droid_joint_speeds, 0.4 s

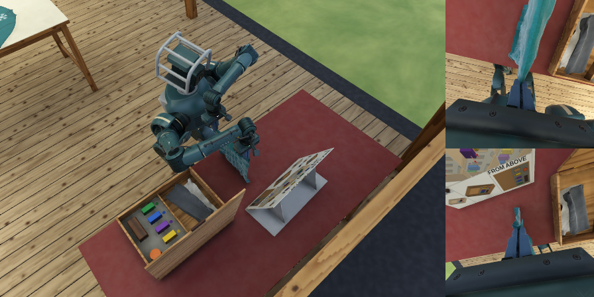R joints 126 36 -99 89 119 -102 -106, 450 -166 283, 1 1 -100, -35 -94 -2, 2. L joints 139 -1 -90 95 -41 86 75, 245 -96 278, 0 1 -100, -33 -94 -1, 2. Torso joints 287. Base. Camera 796 -877 1485, -31 47 -82, 86 51 -3

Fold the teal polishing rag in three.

[-0.06, 0.29, -0.05, 0.30, -0.10, 0.09, -0.02, 1.00, -0.05, -0.25, -0.05, -0.05, -0.06, -0.18, 0.10, 1.00, 0.001, 0.000, 0.000, 0.000]
